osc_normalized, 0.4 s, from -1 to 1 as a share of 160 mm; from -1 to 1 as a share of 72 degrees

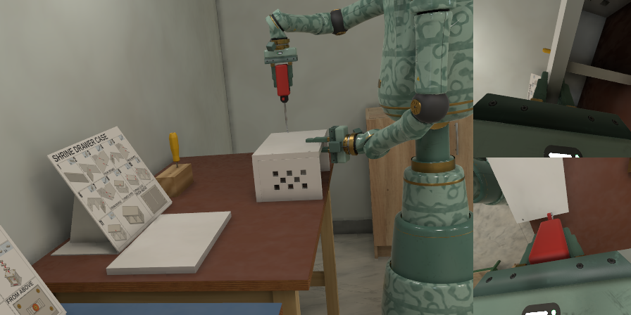R 446 -260 1123, 1 0 -100, 100 -6 1, 42. L 362 -51 939, 94 -34 0, 0 0 -100, 17. Base. Camera 298 1729 1297, 17 -96 -21, -98 -15 -11

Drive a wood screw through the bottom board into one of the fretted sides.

[-0.011, 0.008, 0.000, 0.000, 0.000, 0.000, 0.42, 0.000, 0.000, 0.000, 0.000, 0.000, 0.000, 1.00, 0.000, 0.000, 0.000]
